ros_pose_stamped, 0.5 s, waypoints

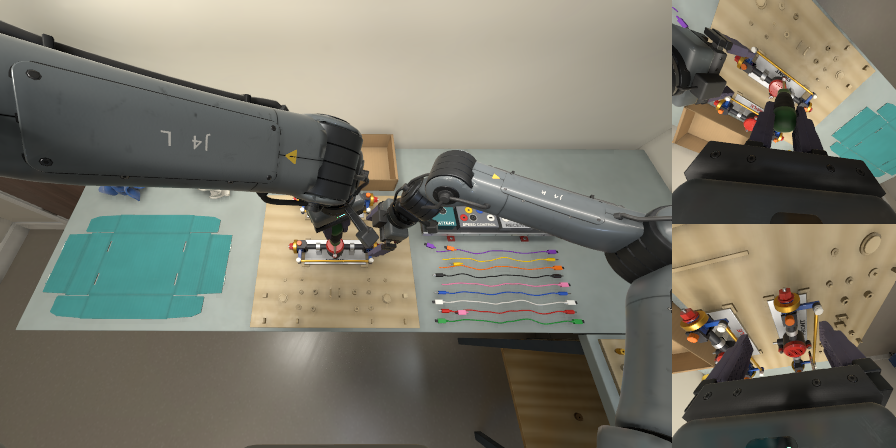R 466 -103 135, 0 34 -94, -100 1 0, 94. L 426 2 277, -1 0 -100, -43 90 0, 28. Base. Head 0 66. Camera 219 0 764, 41 0 -91, 0 -100 0
right_pose: {position: {x: 0.4663, y: -0.1028, z: 0.1351}, orientation: {x: -0.693, y: 0.699, z: 0.125, w: 0.123}}
right_gripper: {position: 0.0938}
left_pose: {position: {x: 0.4261, y: 0.0018, z: 0.2773}, orientation: {x: 0.219, y: -0.976, z: -0.001, w: 0.003}}
left_gripper: {position: 0.0282}
base: {forward: 0.0000, left: 0.0000, turn_left: 0.000}
head: {pan: -0.002, tilt: 1.152}

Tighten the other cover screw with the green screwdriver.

right_pose: {position: {x: 0.4662, y: -0.1028, z: 0.1349}, orientation: {x: -0.693, y: 0.699, z: 0.125, w: 0.123}}
left_pose: {position: {x: 0.4259, y: 0.0025, z: 0.2773}, orientation: {x: 0.721, y: -0.693, z: 0.005, w: 0.005}}
left_gripper: {position: 0.0000}
